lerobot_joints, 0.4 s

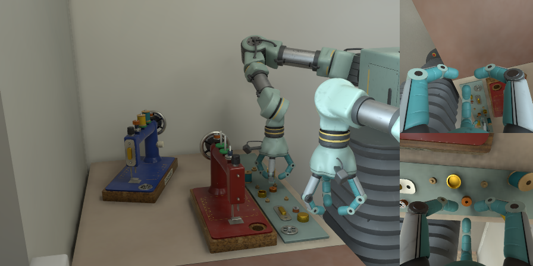R joints 104 34 -129 132 -123 70 12, 351 -162 46, 0 0 -100, -38 -92 0, 33, tips 0 -25 132, 22 12 132, -21 12 132. L joints 91 67 -84 132 -124 116 44, 359 301 168, 0 0 -100, 95 30 0, 33, tips 0 24 133, 21 -12 132, -21 -12 132. Torso joints 350. Base. Camera 711 1112 600, -10 -95 -29, -99 11 -3
{"right_j1.pos": 103.6, "right_j2.pos": 33.9, "right_j3.pos": -128.6, "right_j4.pos": 132.5, "right_j5.pos": -122.9, "right_j6.pos": 70.2, "right_j7.pos": 11.6, "right_grip.pos": 23, "right_thumb_x.pos": 0.0, "right_thumb_y.pos": -24.8, "right_thumb_z.pos": 132.4, "right_index_x.pos": 21.5, "right_index_y.pos": 12.0, "right_index_z.pos": 132.2, "right_middle_x.pos": -20.9, "right_middle_y.pos": 12.5, "right_middle_z.pos": 132.2, "left_j1.pos": 90.7, "left_j2.pos": 66.8, "left_j3.pos": -83.7, "left_j4.pos": 131.9, "left_j5.pos": -124.3, "left_j6.pos": 116.3, "left_j7.pos": 43.9, "left_grip.pos": 23, "left_thumb_x.pos": 0.0, "left_thumb_y.pos": 24.3, "left_thumb_z.pos": 132.6, "left_index_x.pos": 21.2, "left_index_y.pos": -12.3, "left_index_z.pos": 132.5, "left_middle_x.pos": -21.2, "left_middle_y.pos": -12.1, "left_middle_z.pos": 132.5, "t1.pos": 349.6, "forward.pos": 0.0, "left.pos": 0.0, "turn_left.pos": 0.0}

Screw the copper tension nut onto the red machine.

{"right_j1.pos": 99.8, "right_j2.pos": 34.2, "right_j3.pos": -128.2, "right_j4.pos": 131.4, "right_j5.pos": -126.7, "right_j6.pos": 71.1, "right_j7.pos": 11.9, "right_grip.pos": 24, "right_thumb_x.pos": 0.0, "right_thumb_y.pos": -24.9, "right_thumb_z.pos": 132.6, "right_index_x.pos": 21.7, "right_index_y.pos": 12.0, "right_index_z.pos": 132.1, "right_middle_x.pos": -21.0, "right_middle_y.pos": 12.6, "right_middle_z.pos": 132.2, "left_j1.pos": 90.8, "left_j2.pos": 66.7, "left_j3.pos": -83.6, "left_j4.pos": 131.9, "left_j5.pos": -124.2, "left_j6.pos": 116.4, "left_j7.pos": 43.9, "left_grip.pos": 23, "left_thumb_x.pos": 0.0, "left_thumb_y.pos": 24.4, "left_thumb_z.pos": 132.7, "left_index_x.pos": 21.4, "left_index_y.pos": -12.6, "left_index_z.pos": 132.6, "left_middle_x.pos": -21.7, "left_middle_y.pos": -12.6, "left_middle_z.pos": 132.6, "t1.pos": 348.9, "forward.pos": 0.1, "left.pos": 0.0, "turn_left.pos": 0.0}
